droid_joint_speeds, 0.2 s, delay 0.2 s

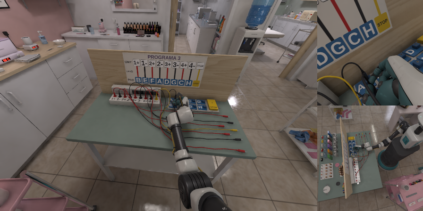R joints 39 -6 67 -25 -32 91, 755 -188 53, 76 45 -48, 54 -84 6, 0, tips 19 38 104, 19 53 107, 7 44 64, -10 43 57, -22 41 52. Torso joints 244. Base. Head -6 35. Camera 139 -10 567, 74 -8 -67, -10 -99 1

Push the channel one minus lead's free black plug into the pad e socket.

[-0.20, 0.07, 0.69, 0.35, -0.51, -0.47, 0.87, -0.003, -0.010, -0.006, -0.001, 0.009, -0.003, 0.000, 0.000, 0.000, 0.000, -0.003, 0.007, 0.000, 0.000, 0.000, 0.001, 0.000, 0.000, 0.00, 0.00, 0.00]
